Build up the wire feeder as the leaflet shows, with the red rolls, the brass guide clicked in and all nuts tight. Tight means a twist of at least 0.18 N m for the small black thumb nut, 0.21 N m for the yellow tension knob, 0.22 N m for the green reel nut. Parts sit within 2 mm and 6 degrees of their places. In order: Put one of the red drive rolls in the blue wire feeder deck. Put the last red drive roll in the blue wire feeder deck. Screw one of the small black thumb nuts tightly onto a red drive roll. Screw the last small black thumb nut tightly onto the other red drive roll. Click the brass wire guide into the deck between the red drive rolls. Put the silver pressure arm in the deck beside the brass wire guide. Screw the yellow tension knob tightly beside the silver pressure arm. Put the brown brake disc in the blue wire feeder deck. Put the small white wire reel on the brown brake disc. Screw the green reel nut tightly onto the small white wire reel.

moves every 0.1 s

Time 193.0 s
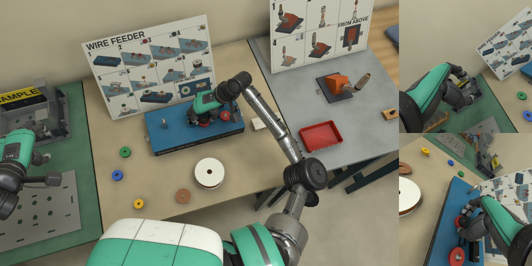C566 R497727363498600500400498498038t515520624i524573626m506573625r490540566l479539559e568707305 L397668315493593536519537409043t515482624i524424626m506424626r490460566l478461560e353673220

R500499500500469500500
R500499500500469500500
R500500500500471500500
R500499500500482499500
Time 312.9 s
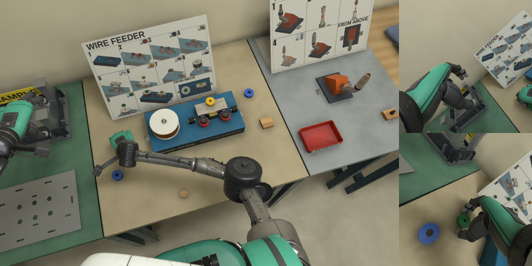C566 R425746341499600501444499583048t515516624i524579625m507578625r490540566l479539560e522689298 L392668334497593537507537407064t515493625i524414626m507413626r490460566l479461560e356649219

R500500500
hold
Rt500499500
hold
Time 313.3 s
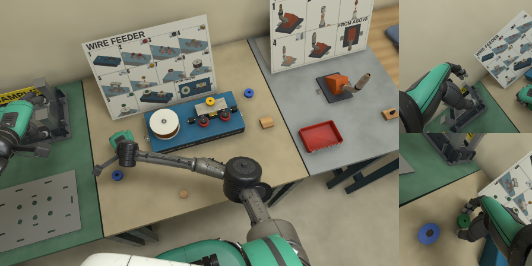C566 R425746341499600501444499583049t515515624i524579625m507578625r490540566l479539560e522689298 L392669334497593537507537407064t515493625i524414626m507413626r490460566l479461560e356649219

hold
hold
R501499500t500503500i500497500m500497500
R502498500501499500500t500505500i500495500m500495500
Ri500495500
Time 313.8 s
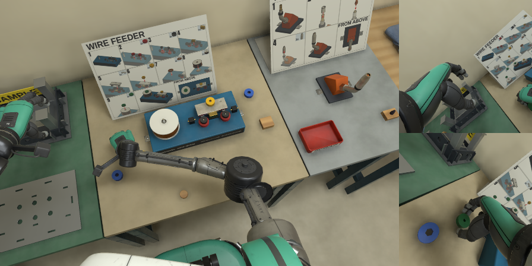C566 R426745341499600502444498583042t515518624i524575625m507575625r490540566l479539560e522689298 L392668334497593537507537407064t515493625i524414626m507413626r490460566l479461560e356649219

Rt500504500i500495500m500495500
Rt500504500i500495500m500495500
Ri500495500m500495500
Rt500499500i500495500m499500500
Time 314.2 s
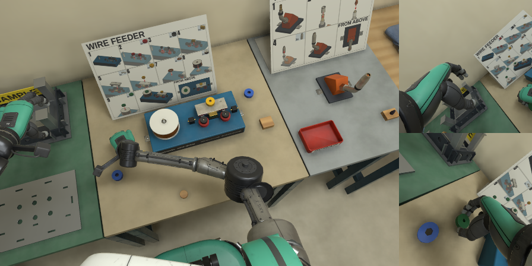C566 R426745341499600502444498583035t515520625i524570626m507571626r490540566l479539560e522689298 L392668334497593537507537407064t515493625i524414626m507413626r490460566l479461560e356649219

Rt500504499i500498499m500498499r500500499
Rt501513498i499496499m500495498r500500497l500500498
R500497500t501521495i499493498m500491497l501500497
R501486500t501515497i499494499m500493498r500500497
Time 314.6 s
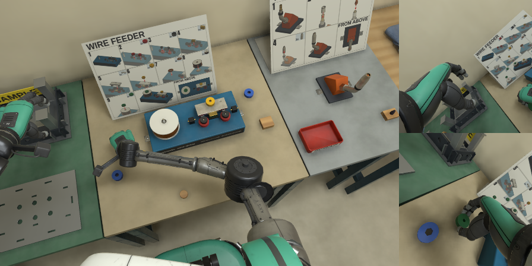C566 R426745341499600502444498583033t515522624i524570625m506571625r490540564l479539558e522689298 L392668334497593537507537407064t515493625i524414626m507413626r490460566l479461560e356649219

R503473502t501515497i499492498m500492498r500500497l501501497
R512457506m500491498r500500497
R522448511i499491498r500500497l500500498
R537451519t501517496r500500497l500500498e532479513
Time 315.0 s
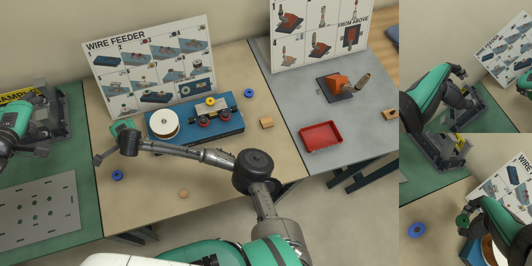C566 R432726344499600502444497583033t515522624i524569625m506570625r490540560l479540555e528684302 L392668334497593537507537407064t515493625i524414626m507413626r490460566l479461560e356649219

R548461524499500499500t502520495i499490498m499490497l500500498
R556472529t502522494m499489496r500501497l500501498
R557480530l500501498
R551489526l500501498
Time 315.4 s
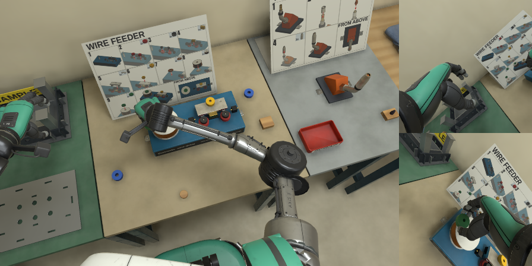C566 R455715356499600502444498583032t515523624i524569625m506570625r490541557l478541552e546678304 L392668334497593537506537407064t515493625i524414626m507413626r490460566l479461560e356649219

R539495519i498490497r499501499
R523500511
R509501505
Rr500501499l500501499
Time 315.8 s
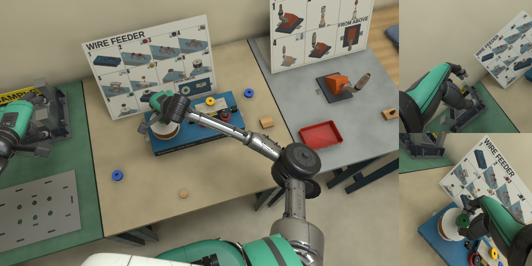C566 R463715360499600502443498582032t515523624i524569625m505569625r490542557l478541551e553677302 L392668334497593537507537407064t515493625i524414626m507413626r490460566l479461560e356649219

R500501500
hold
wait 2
R500500500
R499502500
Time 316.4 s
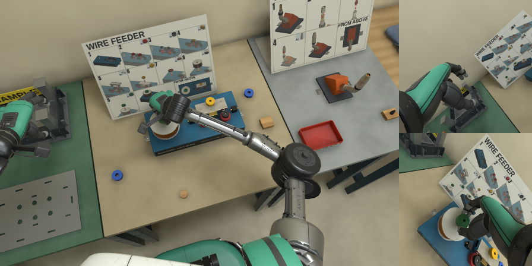C566 R463715360499600502444498583032t515523624i524569625m505569625r490542556l478542551e553677302 L392668334497593537506537407064t515493625i524414626m507413626r490460566l479461560e356649219

R499503500e500498501
R499505500
R500505501
R500506500
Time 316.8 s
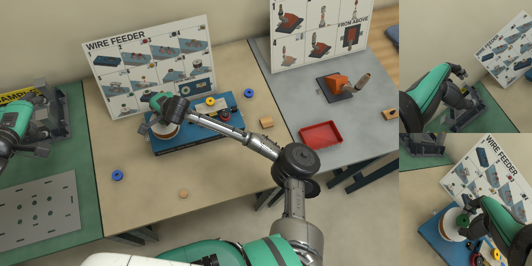C566 R463717360499600502444498583032t515523624i524569625m505569625r490542556l478542551e553677302 L392668334497593537506537407064t515493625i524414626m507413626r490460566l479461560e356649219

R500505500
R500505499
R500505499
R500506500
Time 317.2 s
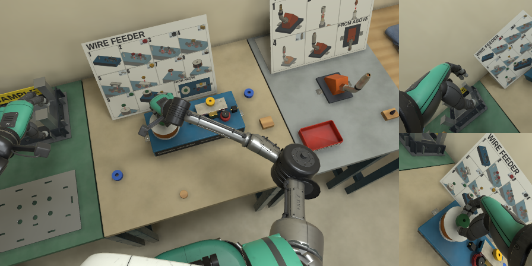C566 R463719360499600502444498583032t515523624i524569625m505569625r490542556l478542551e553678302 L392668334497593537506537407064t515493625i524414626m507413626r490460566l479461560e356649219

R501506500
R500500500500500500500
hold
hold
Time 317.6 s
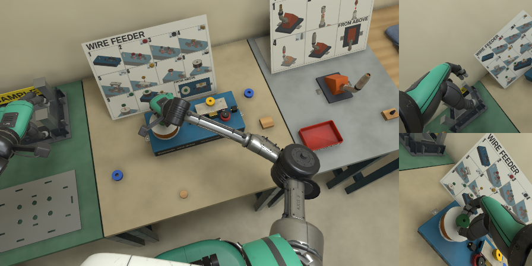C566 R463719360499600502444498583032t515522624i524569625m505569625r490542556l478542551e553678302 L392669334497593537506537407064t515493625i524414626m507413626r490460566l479461560e356649219

hold
hold
hold
R500501500499500500500t501517496i499492498m501492497r500501500
R500502498t500507499i500497499m500497499
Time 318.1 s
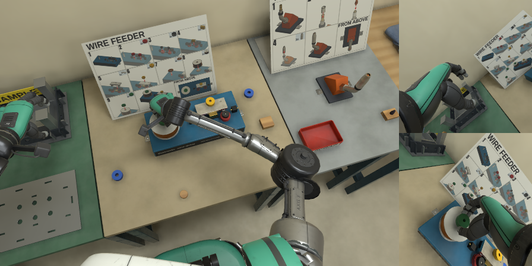C566 R463719360499600502444498583032t515522624i524569625m506569625r490543556l478542551e553678302 L392668334497593537507537407064t515493625i524414626m507413626r490460566l479461560e356649219

R498503488t500499500i500501500m500501500r500499500
R500504480i500501500r500499500
R515505489t501496500i500501500m500499500
R531503505t500496500m500494498
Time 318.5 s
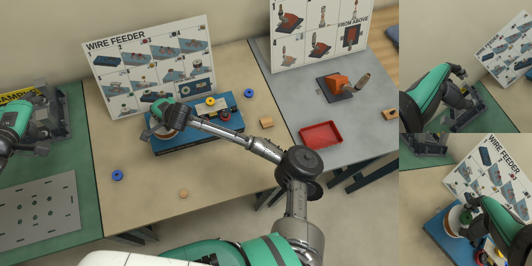C566 R465720357498600502443497582046t516521624i527581626m505582627r490542556l478542550e556679301 L391669334497593537507537407064t515493625i524414626m507413626r490460566l479461560e356649219

R527503519t500496500i498497499
R507502523i496487499m500492498
R477500516i497488499m500499500
R457499504i499497500m500501500r500500501l500500501
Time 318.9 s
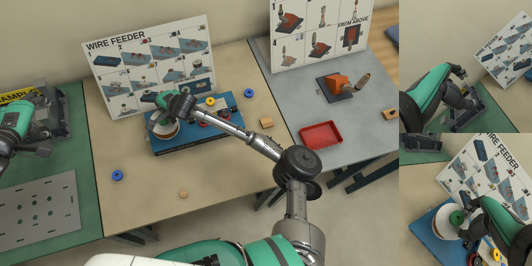C566 R467720364499600501444498583040t515518624i523573625m505572624r490542556l478542550e554679302 L393668334497593537506537407064t515493625i524414626m507413626r490460566l479461560e356649219

R457499488i500501500m501503500r500499504l500498504e471500507
R470499476t506507500i501503500m501502500l500499503e488501502
R498498475t510517501r500499504
R527500481t503508500m500500501l501500502
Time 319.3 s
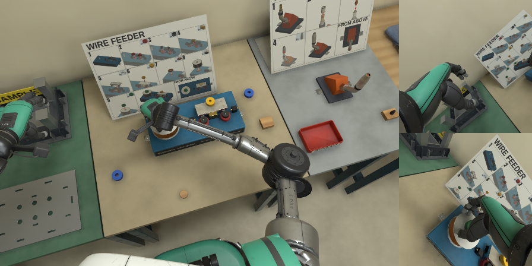C566 R457720356500600502444498583041t516519624i524574625m506575625r490541560l478541554e548679303 L391669334497593537507537407064t515493625i524414626m507413626r490460566l479461560e356649219

R543500497t500502500r500500502
R543500512t499499500r500500502l501498503
R528502523t499498500i499499500m499488498r500500502l501498503
R506502525i497487500m500489498r500500502
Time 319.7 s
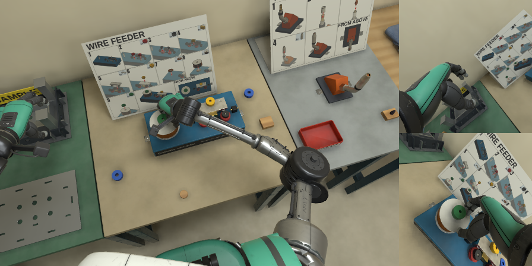C566 R470720360499600502443498582045t516519624i525583625m506576626r490541563l479539557e559679300 L391669334497593537507537407064t515493625i524414626m507413626r490460566l479461560e356649219

R476499516i498489500m500498499r500500502
R458499504i500498500m500501500l500501501e462498511
R459500488i500501500r500500502l500500501
R471499476t507508500l500500501
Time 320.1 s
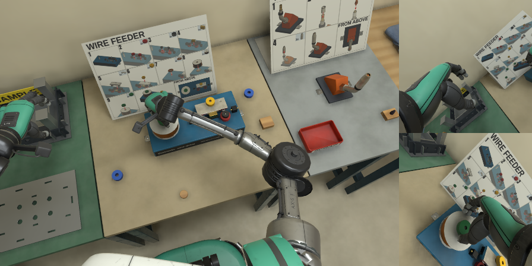C566 R459720362500600501444499583055t507505624i523574625m506575625r490541565l479539558e548678303 L392668334497593537506537407064t515493625i524414626m507413626r490460566l479461560e356649219

R498499475t510517500
R526500482t503508500
R542500497t500501500
R543500511
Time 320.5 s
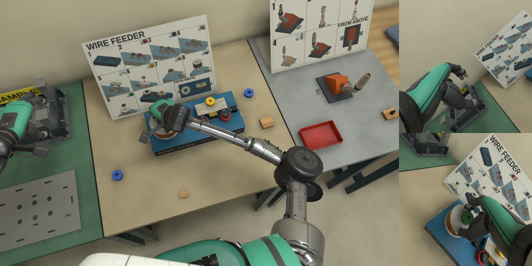C566 R465720356498600502443497582050t516520624i525583626m508586627r490541566l479539559e556679301 L391669334497593537507537407064t515493625i524414626m507413626r490460566l479461560e356649219

R528502523m498489498
R506502525t499499500i497487499m499489498
R476499516i499489499m500498500e471497511
R458499504t500507499i499500500m500499500e463498511
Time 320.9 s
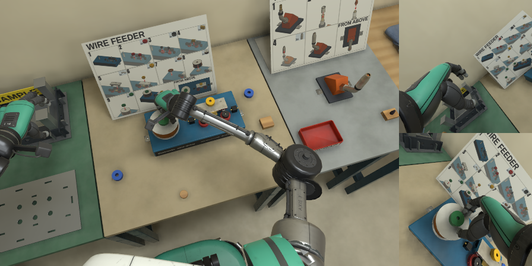C566 R464720364499600501444499583042t513516624i523573625m506574625r490541566l479539559e554678302 L393668334497593537506537407064t515493625i524414626m507413626r490460566l479461560e356649219

R458499488t501510499i500501500m500497500r500500498l500501498e471501507
R471499475t507507500m500502500r500499500l500500501
R496498475t513515501i501500500r500500501l500500501
R525500482
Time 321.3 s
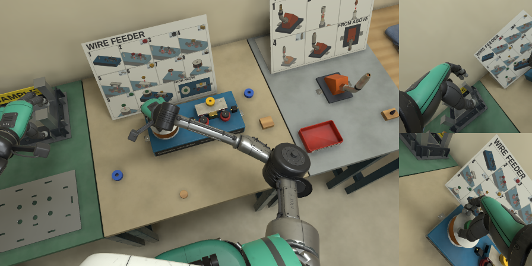C566 R457720356500600502444498583041t516520624i524575625m506575625r490540566l479539559e548679303 L391669334497593537507537407064t515493625i524414626m507413626r490460566l479461560e356649219

R542500497t501500500
R544500511t498498500
R528502523m498489499
R506502525i496487500m499489498
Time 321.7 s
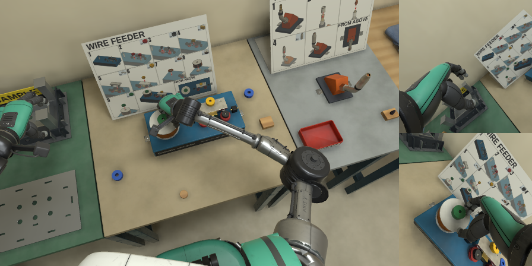C566 R470720360499600502443498582047t515519624i525583625m506577625r490540566l479539560e559678300 L391669334497593537507537407064t515493625i524414626m507413626r490460566l479461560e356649219

R476500516i498489500m500497500e471497510
R457499504i499497500m501500500e462498511
R458499488i500501500
R471499476t507508500m500501500
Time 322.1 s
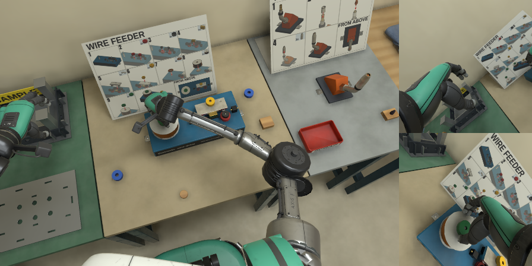C566 R457720361499600501443499582052t510508624i523574625m507575625r490540566l479539560e548678303 L392668334497593537506537407064t515493625i524414626m507413626r490460566l479461560e356649219

R498499475t511517501
R527500481t504508500
R543500497t500501500
R543500512
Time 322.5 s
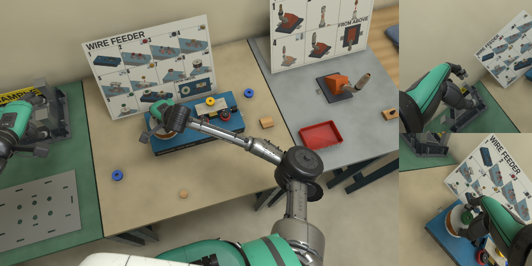C566 R463720355499600502443497582046t517520624i524577626m508586627r490540566l479539560e556679301 L391669334497593537507537407064t515493625i524414626m507413626r490460566l479461560e356649219

R528502523m498489498
R506502525i498487499m499489498
R476499516i499489499m500498500e471497511
R457499504i500498500e462498511
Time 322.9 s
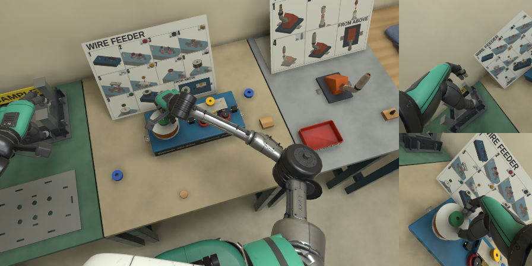C566 R464720364499600501444499583043t513516624i524573625m506574625r490540566l479539560e554678302 L393668334497593537506537407064t515493625i524414626m507413626r490460566l479461560e356649219

R458499488e471501506
R471499475i500502500m500501500e487504501
R498499475t511517501e511504496
R527501482t504508500i500501500e532502492
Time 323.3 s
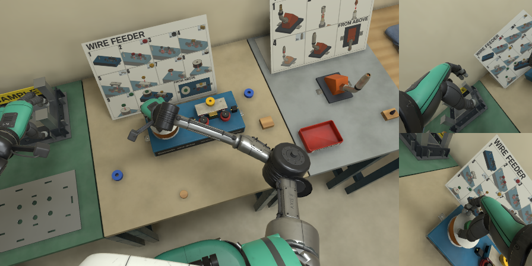C566 R457720356500600502444498583041t516519624i524575625m506575625r490540566l479539560e548679303 L391669334497593537507537407064t515493625i524414626m507413626r490460566l479461560e356649219

R543500497t500502500e538498490
R543501511t499499500e532496491
R528502523m498489499
R506502525i497487500m499489498
